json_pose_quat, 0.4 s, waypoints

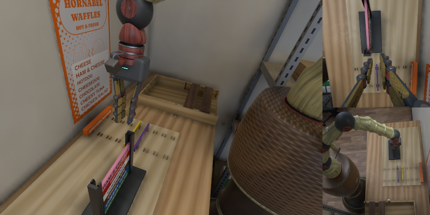R 491 359 250, -4 12 -99, 96 29 0, 19. Camera 210 656 574, 40 -72 -57, -82 -56 13
{"arm": {"position": [0.491, 0.359, 0.250], "rotation": [0.052, -0.595, -0.801, -0.039], "gripper": 0.019}}

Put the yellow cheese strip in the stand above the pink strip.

{"arm": {"position": [0.561, 0.244, 0.155], "rotation": [0.047, -0.595, -0.801, -0.037]}}
